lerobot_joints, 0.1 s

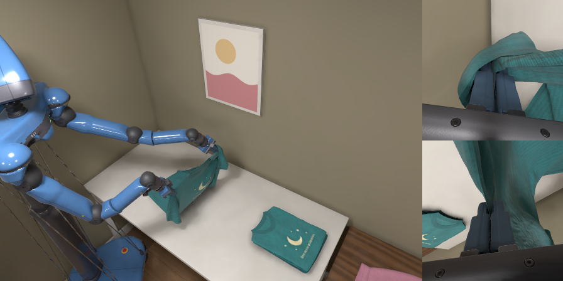R joints -13 22 102 14 -97 -6, 609 -41 1113, 37 33 -87, -43 89 16, 6. L joints 0 58 32 -14 -55 127, 858 254 1115, 59 19 -78, -64 -48 -60, 7. Torso joints 818. Base. Camera 862 -1052 2286, -2 77 -64, 100 -4 -8
{"right_j1.pos": -12.6, "right_j2.pos": 22.4, "right_j3.pos": 101.5, "right_j4.pos": 14.3, "right_j5.pos": -97.0, "right_j6.pos": -5.6, "right_grip.pos": 6, "left_j1.pos": -0.3, "left_j2.pos": 58.4, "left_j3.pos": 32.4, "left_j4.pos": -13.7, "left_j5.pos": -54.7, "left_j6.pos": 127.2, "left_grip.pos": 7, "t1.pos": 817.8, "forward.pos": 0.0, "left.pos": 0.0, "turn_left.pos": 0.0}

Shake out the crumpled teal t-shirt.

{"right_j1.pos": -12.6, "right_j2.pos": 22.3, "right_j3.pos": 101.7, "right_j4.pos": 14.3, "right_j5.pos": -97.1, "right_j6.pos": -5.5, "right_grip.pos": 0, "left_j1.pos": -0.3, "left_j2.pos": 58.1, "left_j3.pos": 33.0, "left_j4.pos": -13.8, "left_j5.pos": -54.9, "left_j6.pos": 127.2, "left_grip.pos": 0, "t1.pos": 817.8, "forward.pos": 0.9, "left.pos": -0.9, "turn_left.pos": 0.0}
